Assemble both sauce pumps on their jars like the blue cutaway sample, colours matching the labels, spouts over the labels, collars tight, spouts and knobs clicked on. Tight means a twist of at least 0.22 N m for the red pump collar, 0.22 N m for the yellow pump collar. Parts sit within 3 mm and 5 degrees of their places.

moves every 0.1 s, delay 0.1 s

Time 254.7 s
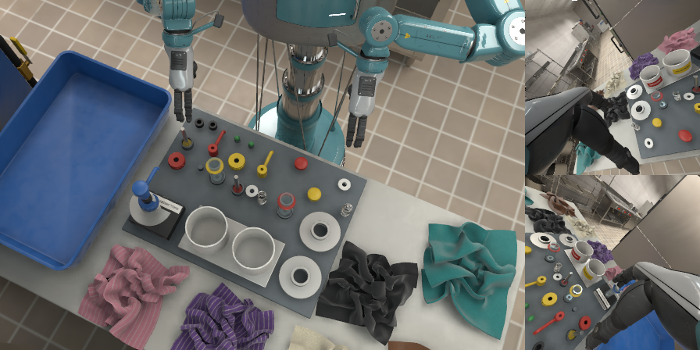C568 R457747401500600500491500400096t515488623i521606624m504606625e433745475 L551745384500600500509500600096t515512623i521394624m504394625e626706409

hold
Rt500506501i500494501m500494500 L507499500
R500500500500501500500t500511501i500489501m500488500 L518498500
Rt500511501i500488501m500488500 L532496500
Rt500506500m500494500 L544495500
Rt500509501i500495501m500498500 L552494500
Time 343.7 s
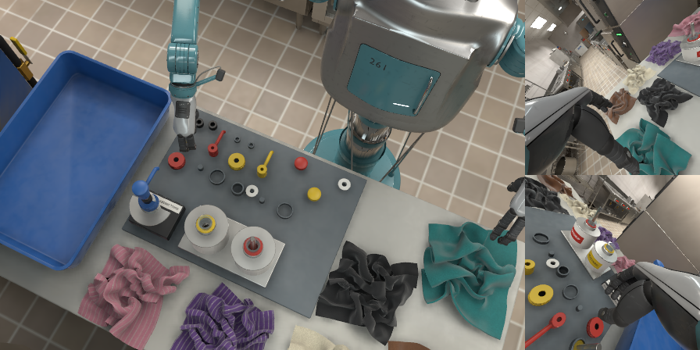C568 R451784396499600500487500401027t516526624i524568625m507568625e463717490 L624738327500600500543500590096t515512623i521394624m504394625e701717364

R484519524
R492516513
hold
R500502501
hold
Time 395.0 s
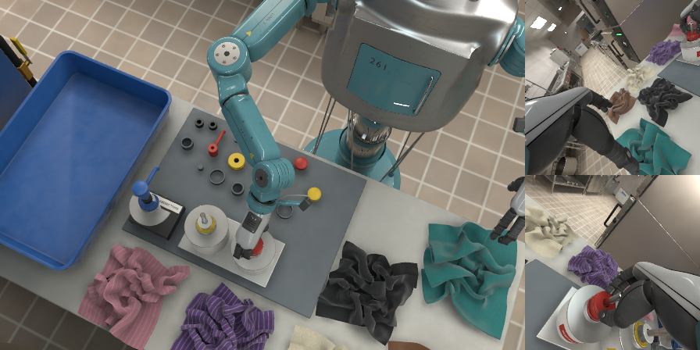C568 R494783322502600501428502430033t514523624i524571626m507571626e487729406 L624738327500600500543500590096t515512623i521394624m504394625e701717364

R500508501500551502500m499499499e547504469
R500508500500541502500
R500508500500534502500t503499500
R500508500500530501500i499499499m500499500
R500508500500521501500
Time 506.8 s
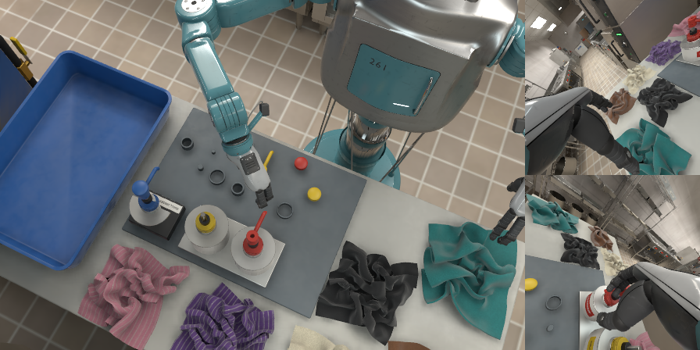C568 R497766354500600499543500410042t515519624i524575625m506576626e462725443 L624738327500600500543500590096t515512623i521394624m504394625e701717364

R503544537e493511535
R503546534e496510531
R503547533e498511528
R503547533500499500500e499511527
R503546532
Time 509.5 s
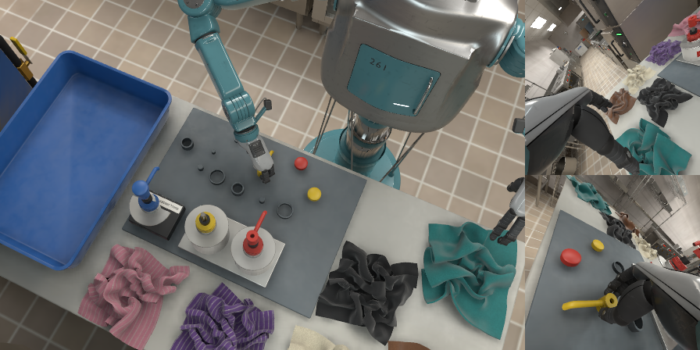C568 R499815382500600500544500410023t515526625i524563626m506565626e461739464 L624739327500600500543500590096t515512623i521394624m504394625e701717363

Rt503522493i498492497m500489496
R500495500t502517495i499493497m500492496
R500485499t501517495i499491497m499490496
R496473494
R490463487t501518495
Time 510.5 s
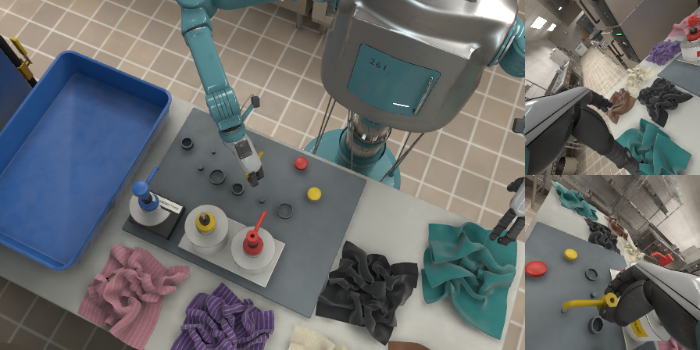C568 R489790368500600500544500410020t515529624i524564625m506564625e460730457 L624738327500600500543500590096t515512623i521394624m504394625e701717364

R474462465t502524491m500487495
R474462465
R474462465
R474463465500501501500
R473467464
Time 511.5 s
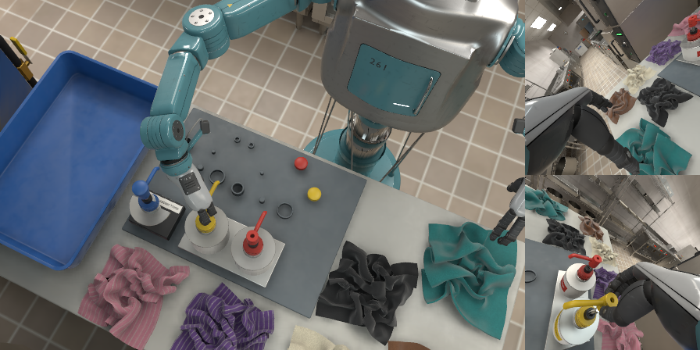C568 R465762337500600500544500410020t515529624i524564625m507564625e469722425 L624739327500600500543500590096t515512623i521394624m504394625e701717364

R500504500
hold
hold
R499505500
R498510500500499500500
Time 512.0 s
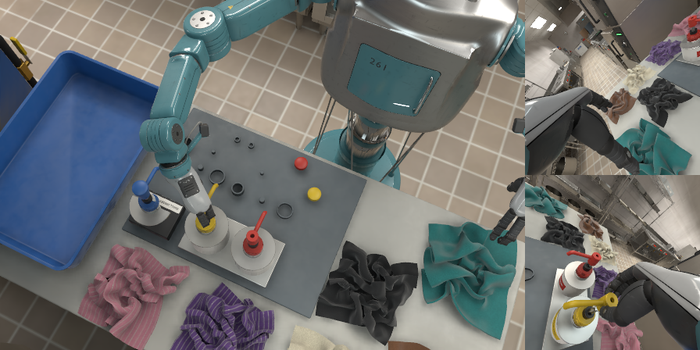C568 R465763337499600500544500410020t515529624i524564625m507564625e469723425 L624738327500600500543500590096t515512623i521394624m504394625e701717364

R499512500
R500512500e500503500
R500512500e500503501
R499511500e500503501
R500508501
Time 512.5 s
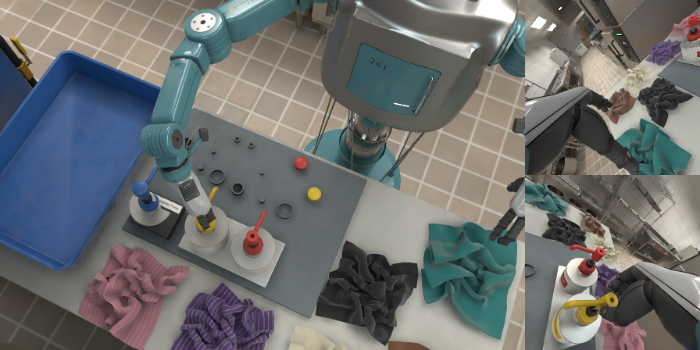C568 R464769337500600500545500410020t515529624i524564625m507564625e469725425 L624738327500600500543500590096t515512623i521394624m504394625e701717364

R500503500
hold
hold
R500505500t501525491i498487496m499486494
R500510500
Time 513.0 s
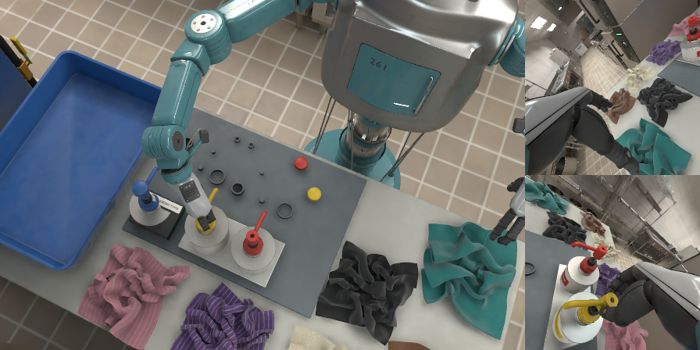C568 R464771337500600500545500410020t515529624i524564625m506564625e469726426 L624738327500600500543500590096t515512623i521394624m504394625e701717364

R500514501t502526491m499485494
R499517501i498487496
R499517500
R499515501
R498508501
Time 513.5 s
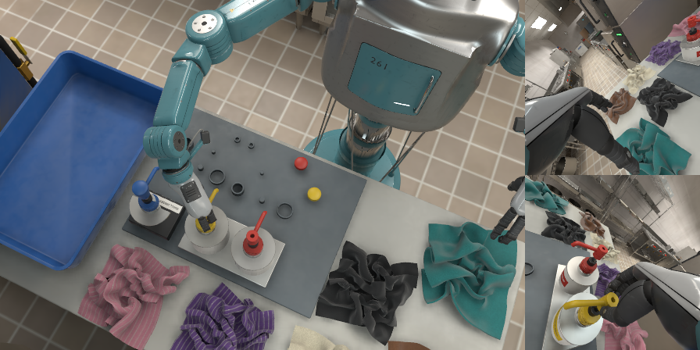C568 R465771336500600498544499410019t515529624i524563625m506564625e469726426 L624738327500600500543500590096t515512623i521394624m504394625e701717364

R498500501
R499499500
hold
hold
Rt502521493i498490497m500489496
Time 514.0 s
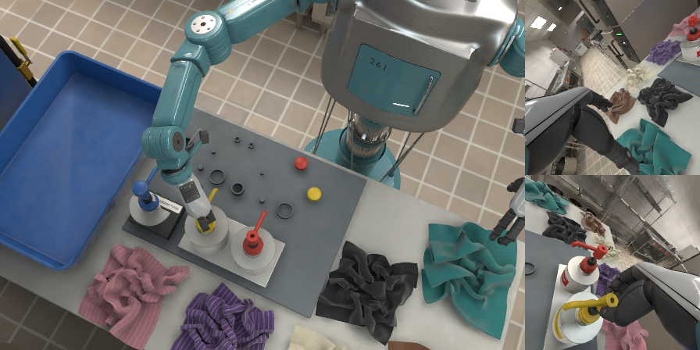C568 R464771337500600500545500410019t515529624i524563625m506564625e469726425 L624738327500600500543500590096t515512623i521394624m504394625e701717364

Rt501507498i499497499m500496499
Rt500499500i500501500m500501500
Rt500499500i500501500
Rt500499500i500502500m500502500
Rt500498500i500502500m500502500
Rt500495500i500506500m500506500
Rt500489500i500511500m500511500
Rt500488500i500512500m500512500
Rt500492500
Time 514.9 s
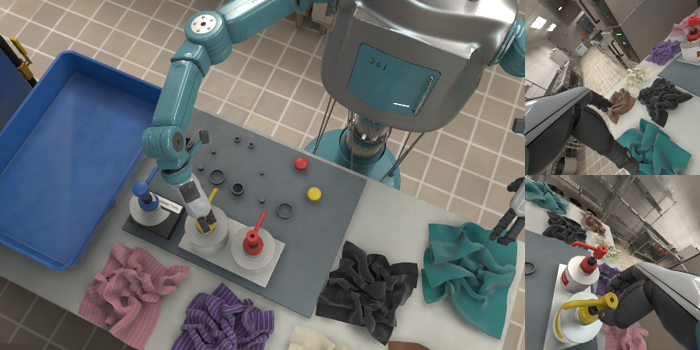C568 R464771337500600500545500410043t515518624i524575625m506576626e469726425 L624738327500600500543500590096t515512623i521394624m504394625e701717364

hold
Rt501499500
hold
hold
R500498500
R500490501
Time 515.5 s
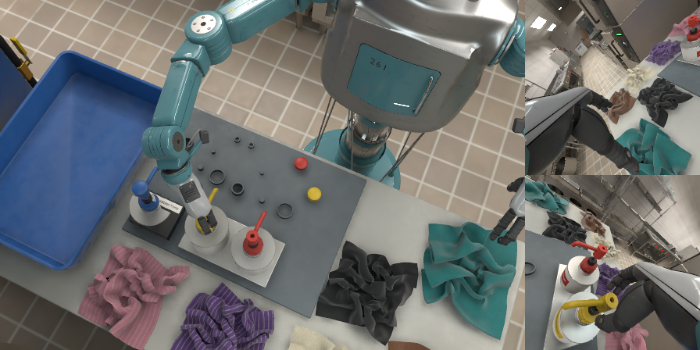C568 R464771337500600500545500410051t515514624i524579625m506580626e469726425 L624738327500600500543500590096t515512623i521394624m504394625e701717364

R502480502
R510476508
R519477516500499500500
R529489526e485496530
R538504532500498499500e485501534
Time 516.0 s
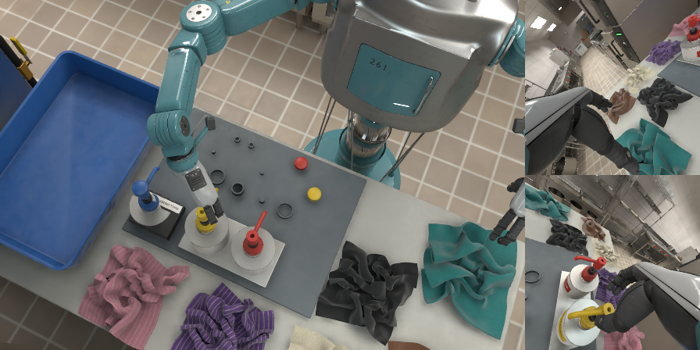C568 R472761343499600500545500411051t515514624i524579625m506580626e465722433 L624738327500600500543500590096t515512623i521394624m504394625e701717364

R541518534e487504535
R540526534501498499500e491509530
R538531532501498499500e494511526
R537533530500498499500e496511522
R536535530500498499500e497510520
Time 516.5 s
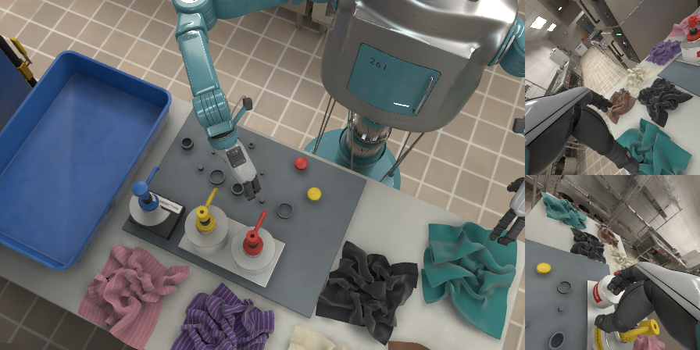C568 R492774360499600500548500412051t515514624i524579625m506580625e460726449 L624739327500600500543500590096t515512623i521394624m504394625e701717364

R536535530500498499500
R536534530501498499500
R536534530501498499500
R535534530500498500500
R535534530500498500500
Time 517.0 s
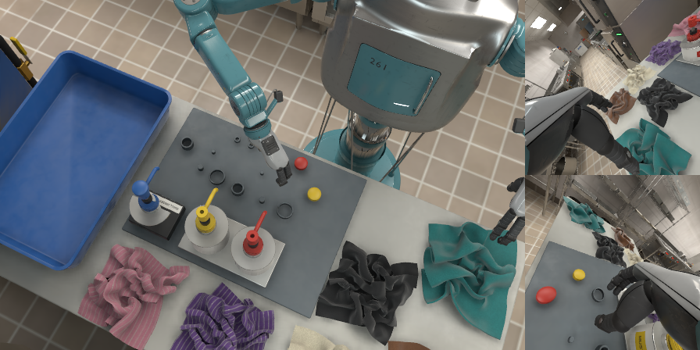C568 R511792376500600500551500414051t515514624i524579625m506580625e460733456 L624738327500600500543500590096t515512623i521394624m504394625e701717364

R535534530
R533532528500498499500
R526526522
R518519514500499500500
R509511507
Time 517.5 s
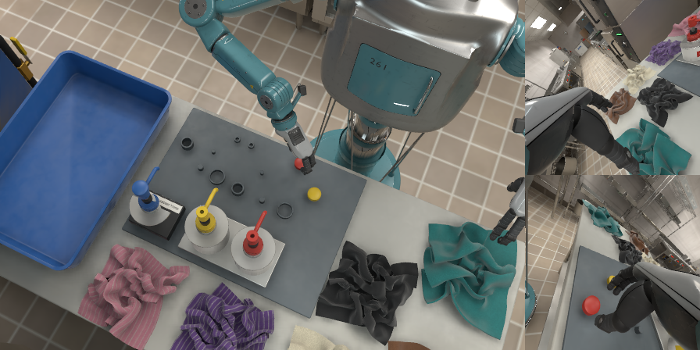C568 R526807388500600500553500415051t515514624i524579625m506580625e463742458 L624738327500600500543500590096t515512623i521394624m504394625e701717364

hold
hold
R500500500
R500502500
R500509500
R500516500
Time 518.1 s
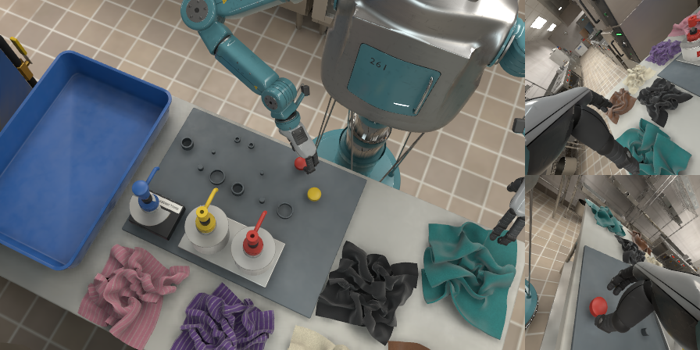C568 R527809389500600500553500415051t515514624i524579625m506580625e463744458 L624738327500600500543500590096t515512623i521394624m504394625e701717364

R500519500
R500518500
R500511500
R500504500
hold
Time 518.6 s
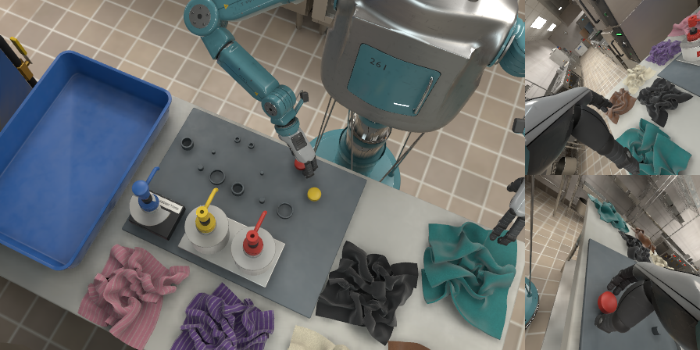C568 R527816389500600500553500415051t515514624i524579625m506580625e464747458 L624738327500600500543500590096t515512623i521394624m504394625e701717364

hold
Rt500503500i500497500m500497500
Rt500509500i500492500m500491500
Rt500512500i500488500m500488500
Rt500511500i500488500m500488500
Rt500509500i499495500m500494500
Rt500503499i499498499m500498498
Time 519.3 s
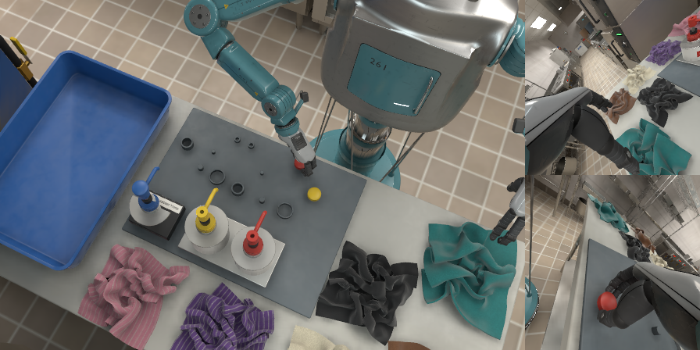C568 R527816388500600500553500415032t515523625i525569626m506570626e464747458 L624739327500600500543500590096t515512623i521394624m504394625e701717364

Rt501513497i498494498m500494497
Rt502522493i498489497m500489495
R500499500t502524493i498488497m500488496
R500491499t502525492i499486496m500486495e497493498
R498481496
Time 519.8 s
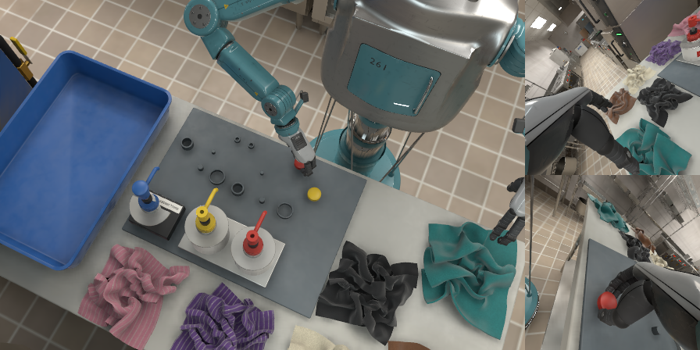C568 R527816389500600500553500415030t516525624i523569625m506569625e464746457 L624739327500600500543500590096t515512623i521394624m504394625e701717364

R495470489500501500500
R491462481
R487460474500502500500
R484461468500503500500
R483462465500503500500
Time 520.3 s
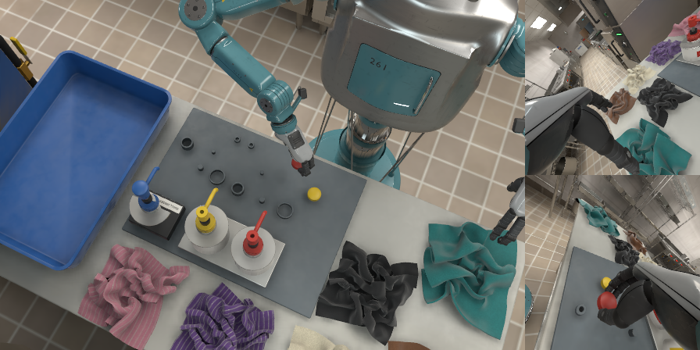C568 R522798380500600500551500414029t516524624i525568625m507569625e462737452 L624738327500600500543500590096t515512623i521394624m504394625e701717364

R483461465500503500500
R483461465500503500500
R483461465500503501500
R483462465499503501500e503482478
R483462465499503500500
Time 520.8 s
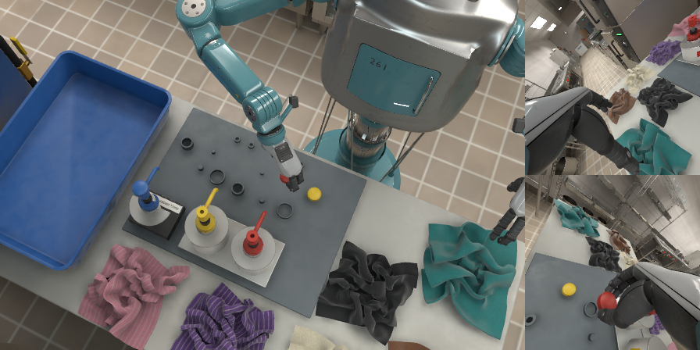C568 R513778361500600500546500411029t516524624i525568625m507569625e462729442 L624739327500600500543500590096t515512623i521394624m504394625e701717364

R482463464500504500500
R482465463500504500500
R480472459499504500500
R478480455499504501500
R477488454500504501500
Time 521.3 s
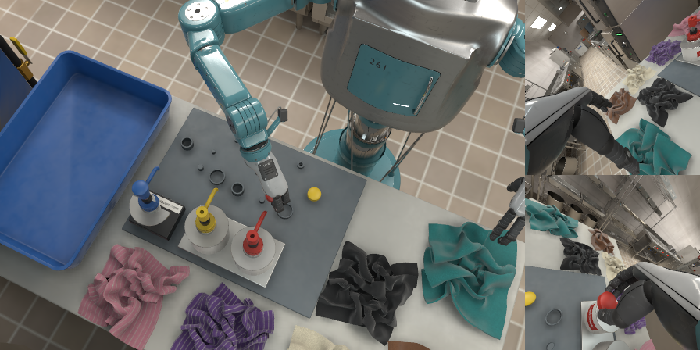C568 R503761341500600500541500409029t516524624i525568625m507569625e468722427 L624738327500600500543500590096t515512623i521394624m504394625e701717363

R478492456500504501500e521492467
R482496464499503501500e519494473
R487499475499502501500e515496480
R493504487
R497507496499501500500
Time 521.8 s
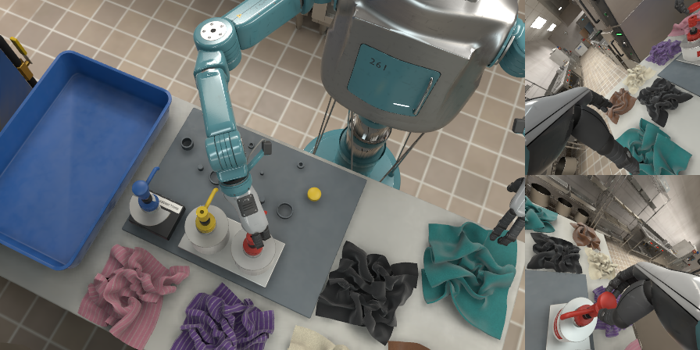C568 R494758323500600500536500407029t516524624i525568625m507569625e477720415 L624739327500600500543500590096t515512623i521394624m504394625e701717364

R499506500
R500503500
hold
hold
R499504500
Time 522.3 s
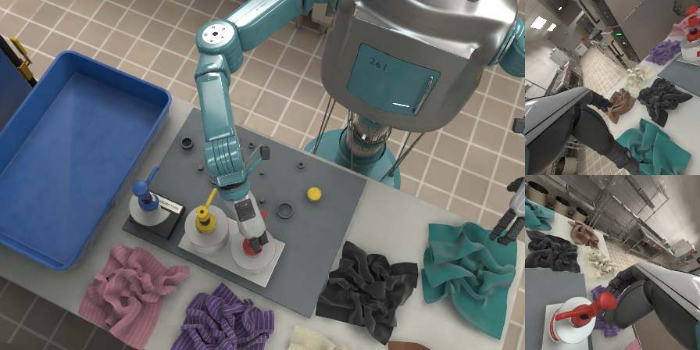C568 R494760322500600500535500406029t516524624i525568625m507569625e476721415 L624739327500600500543500590096t515512623i521394624m504394625e701717364

R499509500
R499513500
R499514500
R500510500
hold
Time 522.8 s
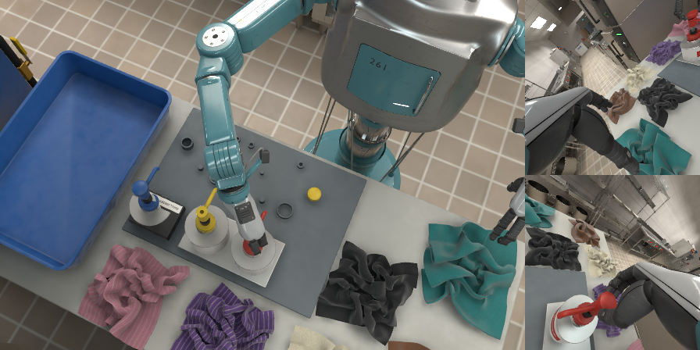C568 R494765322500600500535500406029t516524624i525568625m507569625e476724415 L624739327500600500543500590096t515512623i521394624m504394625e701717364

hold
hold
R500505500t502527491i497486496
R500509500
R500513500
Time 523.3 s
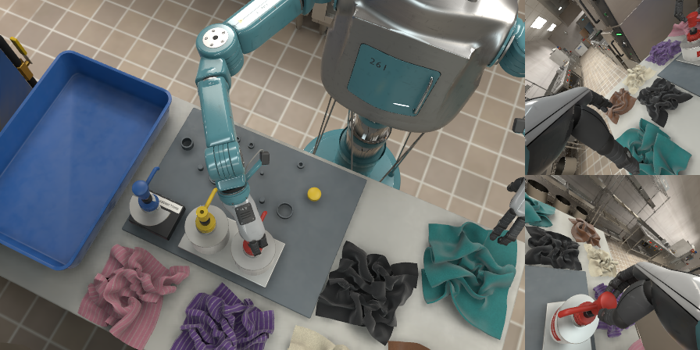C568 R494766322500600499535499406029t515525624i524568625m507569625e476724415 L624738327500600500543500590096t515512623i521394624m504394625e701717364

R499517500
R499517501
R499515501i498485496m499485495
R499507501
R499499500
